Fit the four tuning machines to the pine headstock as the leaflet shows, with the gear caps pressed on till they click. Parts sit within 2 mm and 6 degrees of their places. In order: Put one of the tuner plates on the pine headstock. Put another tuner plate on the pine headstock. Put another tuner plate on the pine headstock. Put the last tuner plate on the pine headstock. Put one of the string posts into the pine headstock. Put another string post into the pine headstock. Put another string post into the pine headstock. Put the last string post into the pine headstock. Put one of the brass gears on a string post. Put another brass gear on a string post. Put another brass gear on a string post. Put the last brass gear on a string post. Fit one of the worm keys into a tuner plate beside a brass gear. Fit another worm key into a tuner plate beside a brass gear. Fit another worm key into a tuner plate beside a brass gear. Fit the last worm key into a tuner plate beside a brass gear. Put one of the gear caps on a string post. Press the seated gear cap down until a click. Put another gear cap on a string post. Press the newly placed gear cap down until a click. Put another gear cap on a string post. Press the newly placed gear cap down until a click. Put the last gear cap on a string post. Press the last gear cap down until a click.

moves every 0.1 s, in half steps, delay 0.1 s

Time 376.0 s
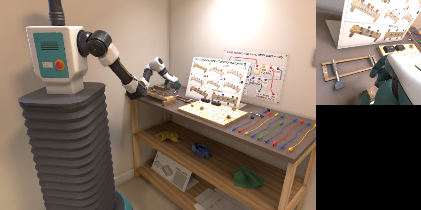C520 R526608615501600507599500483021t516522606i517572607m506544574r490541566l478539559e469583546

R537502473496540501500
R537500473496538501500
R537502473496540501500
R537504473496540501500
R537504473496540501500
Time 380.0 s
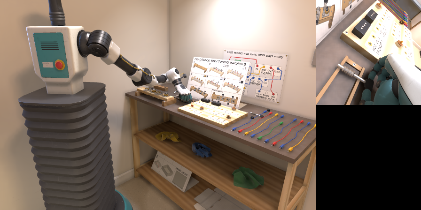C520 R546627602500600500565500424010t518529606i518564608m507544567r490540559l479540554e475569561

hold
Rm500500497l500501498
R498494497m500501498r499501498
hold
hold
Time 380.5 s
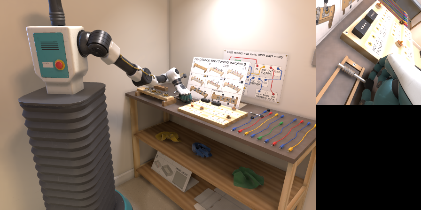C520 R546627602500600500565500424011t518529606i518564608m507545563r490542556l478541551e475569561

R498496497r500501499l500501499
hold
R498492497
R498470497
R493448501
R474432513502496499500
R451430528503490498500
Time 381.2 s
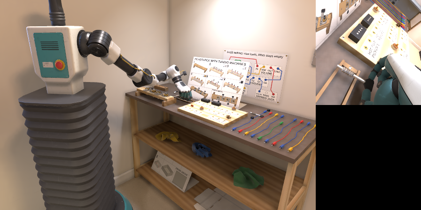C520 R545619603501600501566500425011t518529606i518564608m507545563r490543555l478542551e475571559

R431442542503486495500
R421456549503484495500
R415468554505482496500
R415472554505482496500
R415474554505482496500
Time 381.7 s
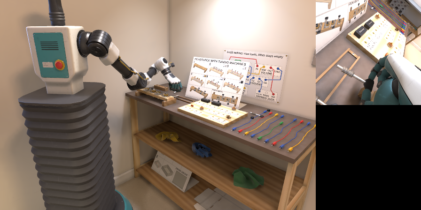C520 R526609616504600505576500435011t518529606i518564608m507545563r490543555l478542551e465576561

R420474550505484496500
R434476542505486496500
R449482530505490496500
R471488515504494499500
hold
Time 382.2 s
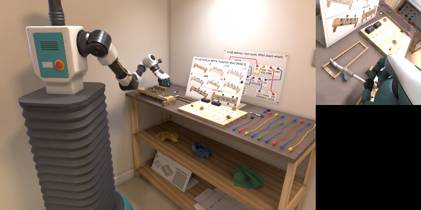C520 R511604626507599509582500443011t518529606i518564608m507545563r490543555l478542551e454578565

hold
hold
hold
B498501495
B493505482
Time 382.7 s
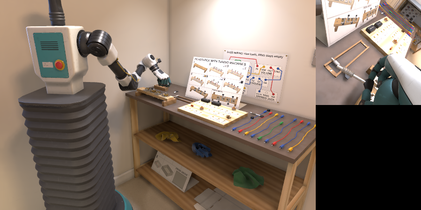C520 R511604625506599509582500443011t518529606i518564608m507545563r490543555l478542551e454578565

B486510464
B480514449
B476517439
B475518437
B478516442
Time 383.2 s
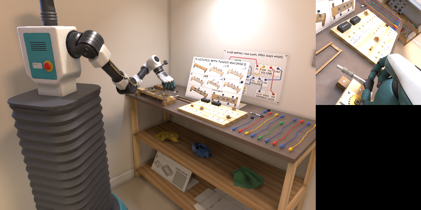C520 R519604592508599508571500430011t518529606i518564608m507545563r490543555l478542551e453579543

B482512454
B489507472
hold
hold
hold
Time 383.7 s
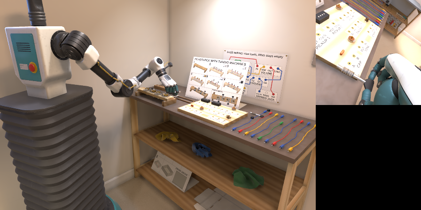C520 R522604575508599508564500424010t518529606i518564608m507545563r490543555l478542551e451578533

hold
Rt499507498r500501500
hold
hold
hold
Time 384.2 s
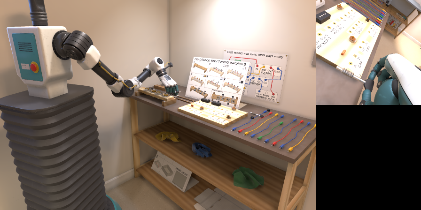C520 R521604576508599507564500424011t517529606i518564608m507545563r490543556l478542551e451578533

hold
hold
R479494519
R459494542
R441494564
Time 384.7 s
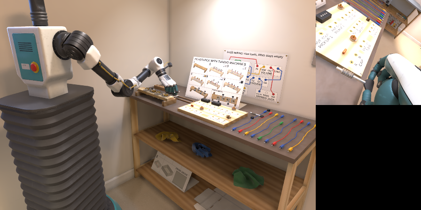C520 R518604580508599507565500424011t517529607i518564608m507545563r490543556l478542551e448577536

R431492577
R426494581
R426494581500498500500
R428498580
R431504574
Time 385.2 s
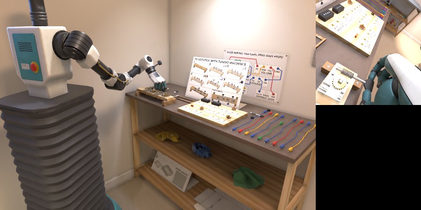C520 R501604600508599507565500424011t517529607i518564608m507545563r490543556l478542551e437570550

R448518554
R468528533
R486522511
hold
Rt502508497
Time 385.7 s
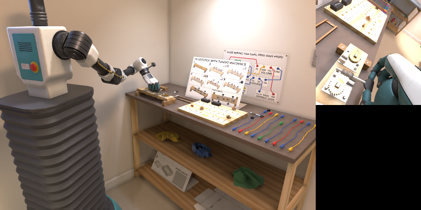C520 R493609608508599507565500424011t517529607i518564608m507545563r490543556l478542551e433565555

hold
R497496500
hold
hold
R498508501502500499500
R498518501503498498500
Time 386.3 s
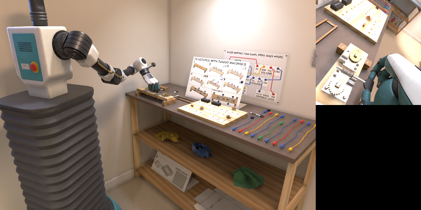C520 R493609608508599507565500424011t518529607i518564608m507545563r490543556l478542551e433565555

R500520500
R499514498
R498508501
R497508500
R497506500
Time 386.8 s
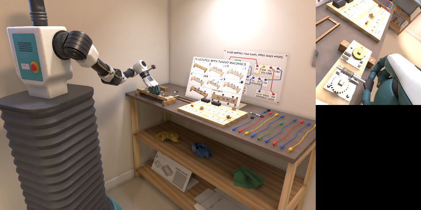C520 R494614609509599508566500425011t518529607i518564608m507545563r490543556l478542551e433566554

R498504497
R499500498
hold
R497496500
hold
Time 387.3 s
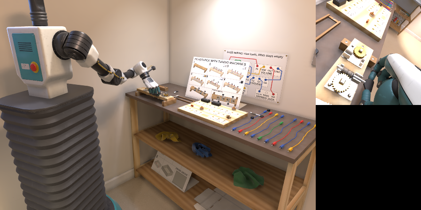C520 R494615609509599509566501425011t518529607i518564608m507545563r490543556l478542551e433566554

hold
Rt500504498i501495498
Rt499500500i500499500
Rt500498500i500502500
Rt500495501i500504499
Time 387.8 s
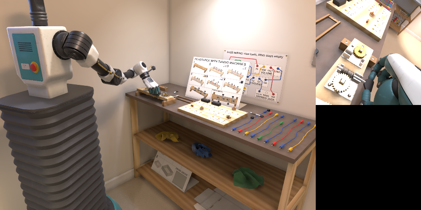C520 R494615609509599508566501425012t518528607i517565608m507545563r490543556l478542551e433566554

Rt499494500i499506499m500499503r500499502l500499501
Rt499495500m500499506r500496504l501497503
Rt499498499m500498507r500499505l500499504
Rt500500499m500500506r500499503l501499503
Rm500500505r500501505l501500506
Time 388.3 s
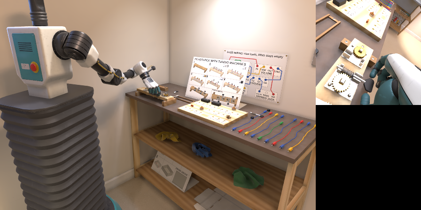C520 R494615609509599508566501425021t517522607i517571607m507543570r490541560l478540554e433566554

Rt500501500
hold
Rm500500501r500500502
hold
R497494500r500499501
R497478500r500499501
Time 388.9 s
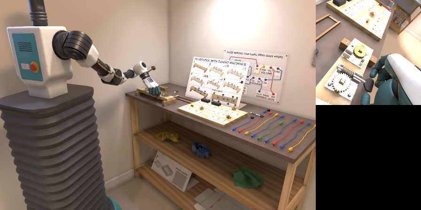C520 R494615609509599508566501425020t517523606i517572607m506543574r490541565l479539559e433566554

R491462502498500501500t500499500
R477456513492500506500
R464460523489500511500
R463468527487500513500
R470480521490500510500
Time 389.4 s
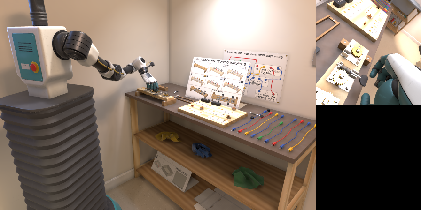C520 R488607613503600502566500425021t517522606i517572607m506543574r490540566l479539559e432557560

R482488509
R491494502498500501500
hold
hold
hold
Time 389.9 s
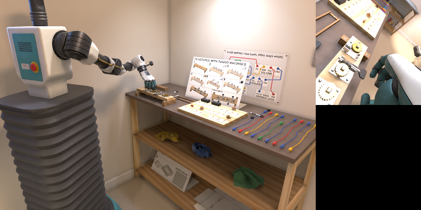C520 R486606614500600499566499425021t517522606i517572607m506543574r490540566l479539559e432553562

R496486498
R496478498
R498480497
hold
hold
hold
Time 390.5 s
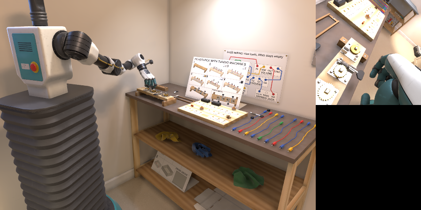C520 R486603614500600500566499425021t517522606i517572607m506543574r490540566l479539559e432554562

hold
R497496500 B502499500
B508497500
B518493500
B527489500
B534485500
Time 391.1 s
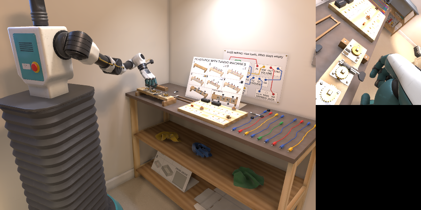C520 R489603617501600500566499425021t517522606i517572607m506543574r490540566l479539559e437553567

B540483501
B543482501
B543482501
B541483500
B537485500
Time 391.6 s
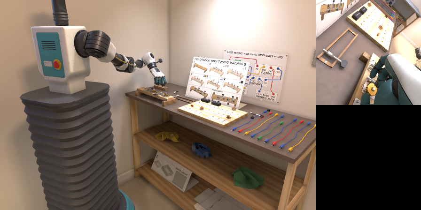C520 R507604633500600499566499425021t517522606i517572607m506543574r490540566l479539559e454553582

B531488500
B522491501
B513495500
hold
hold
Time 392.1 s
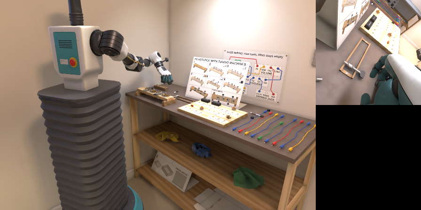C520 R516604643500600499566499425021t517522606i517572607m506543574r490540566l479539559e461554590

hold
hold
hold
hold
hold
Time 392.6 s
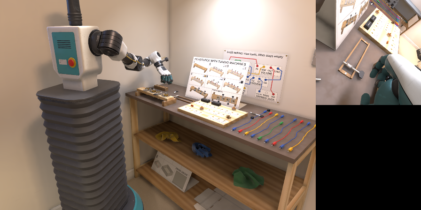C520 R516603642500600499566499425021t517522606i517572607m506543574r490540566l479539559e462553590

hold
hold
hold
R510508477
R524520453
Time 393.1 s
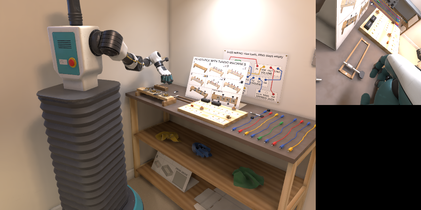C520 R516603642500600500566499425021t517522606i517572607m506543574r490540566l479539559e462555589

R535536432500502500500
R539544426
R530550444500502500500
R514544469
R503526488
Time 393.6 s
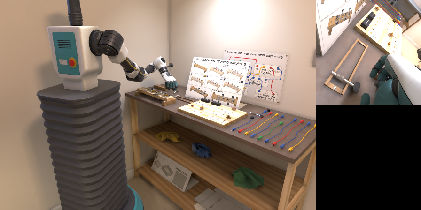C520 R524614627500600500565500424021t517522606i517572607m506543574r490540566l479539559e465570578

R499508496500500500500
hold
hold
R497514500
R498534501
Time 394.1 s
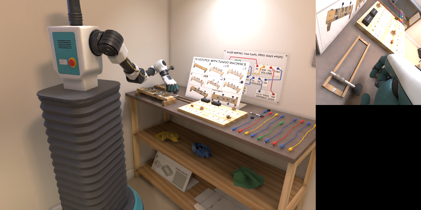C520 R525617627500600500565500424021t517522606i517572607m506543574r490540566l479539559e465570578

R497542500
R497534500
R497526500
R497516500
R497506500502500499500
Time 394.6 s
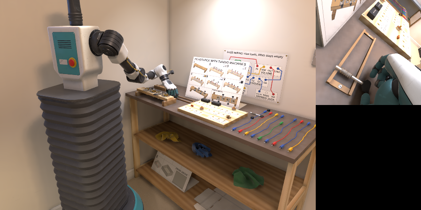C520 R525626627500600500565500424021t517522606i517572607m506543574r490540566l479539559e465569579

hold
hold
Rt501505500i501495501
hold
Ri501495500
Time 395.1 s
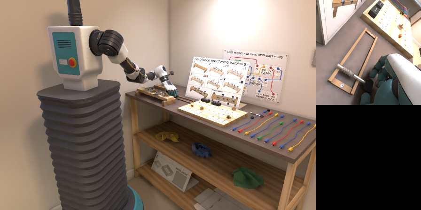C520 R525627627500600500565500424015t517525607i517568608m506543574r490540566l479539559e465570578

Rt500502500i500495500
Ri500495500
Rt499498500i500499500
Rt500502499i501497498m500500499r500500499l500500499
Rt500506497i501494496m500500497r500500497l500500497
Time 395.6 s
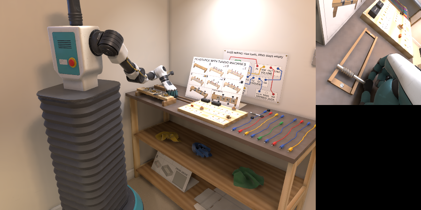C520 R524627627500600500565500424013t517525607i518564608m507543574r490540566l479539559e465570578

Rt501509497i502492496
Rm500500497r500500497
Rt501509497i502490496m500500497r500500497l501501498
Rm500500497l501501498
Rm500500497r500500497l500501498
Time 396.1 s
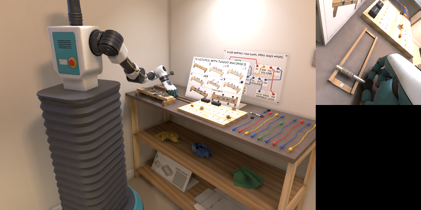C520 R524627627500600500565500424010t517528606i519564607m507544569r490540561l479540555e465570578

Ri501490496m500500497r500500497l500500498
R498480497500498500500
R498452497500496500500m500500497r500501497l500501498
R498436497500486500500
R495444497502474499500
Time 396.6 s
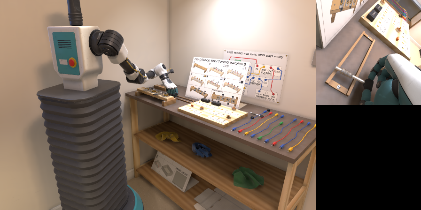C520 R525620627500600501568500427010t518529606i518564608m507544564r490541557l479541552e464572577

R495462494502464499500m500501498r499501499l500501499
R495474494500460497500
R496480495500458497500
R495484497502458499500r500502499
R495484497502460499500
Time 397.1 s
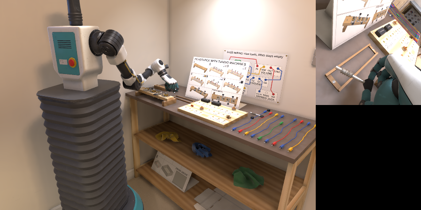C520 R524614626501600502589500454010t518529606i518564608m507545563r490542556l478542551e459581569

R495486494502460499500
R495488494502460499500
R495488494502458499500
R495488494502458499500
R495488494502458499500
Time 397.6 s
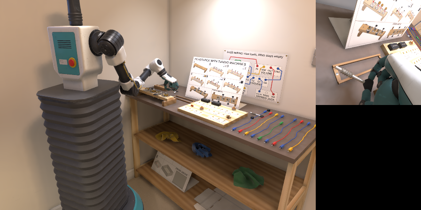C520 R523611625500600503599500489010t518529606i518564608m507545563r490543556l478542551e456587561

R496490495502460499500
R496490495503460500500
R496492495501460502500
R493490495501458502500
R495490494502458499500
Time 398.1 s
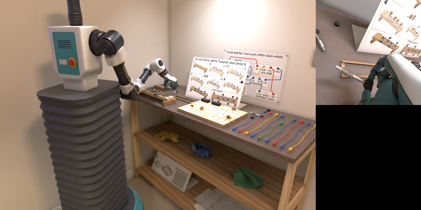C520 R523610624499600504597501525010t518529606i518564608m507545563r490543556l478542551e457591554

R495490494503460500500
R496492495503460500500
R495492497503460500500
R495494494500458500500
R496492495501458502500
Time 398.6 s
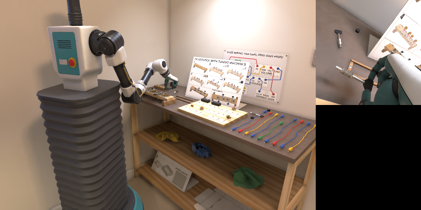C520 R522609622497600504582500558010t518529606i518564608m507545563r490543556l478542551e462593546

R496492495501460502500
R496492495501460502500
R496492495501460502500
R496492495503458500500
R493492495501458502500
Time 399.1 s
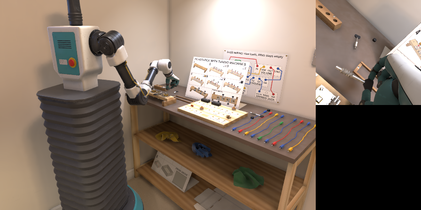C520 R522608622495600503556500583010t518529606i518564608m507545563r490543556l478542551e472593539

R493494495501460502500
R495492497501460502500
R496494495501458502500
R496492495501458502500
R496494495501460502500
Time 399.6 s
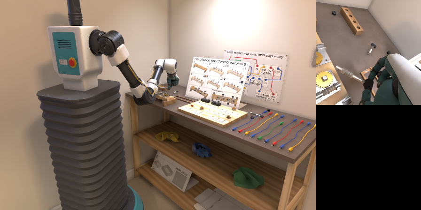C520 R521607620493600502522500597010t518529606i518564608m507545563r490543556l478542551e482590534

R496492495501460502500
R496494495500460503500
R495494497500458503500
R495494497500460503500
R495492497500460500500
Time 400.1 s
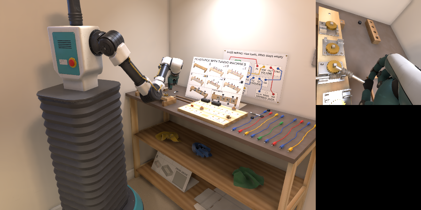C520 R520606619491600499486500599010t518529606i518564608m507545563r490543556l478542551e490585534

R496494495500460500500
R496494495501458502500
R496496495500460503500
R495496497498460501500
R493498498498460501500
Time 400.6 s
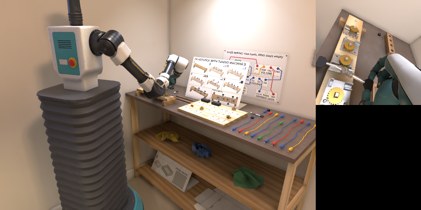C520 R520606618491599495453500588010t518529606i518564608m507545563r490543556l478542551e494580539

R495504497500464500500
R495512497500472500500
R496514495498484501500
R496506498
hold
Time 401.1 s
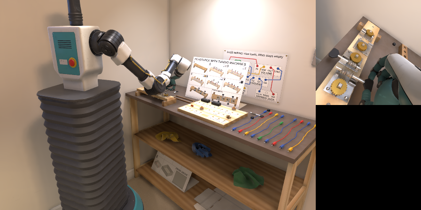C520 R519609618491599493435500576010t518529606i518564608m507545563r490543556l478542551e494578544

R497496500
hold
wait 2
R497498500
hold
hold
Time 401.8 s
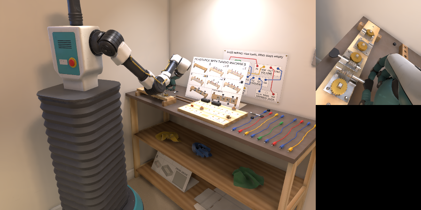C520 R519609618491599493436500576010t518529606i518564608m507545563r490543556l478542551e494578544

R499496498
hold
hold
R498508501501500502500
R500518503504502502500
R498520501
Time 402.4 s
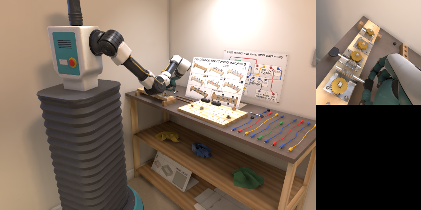C520 R519611618490599494436499577010t518529606i518564608m507545563r490543556l478542551e494578544

R497514500
R497510500
R497508500
R499506498
R497504500
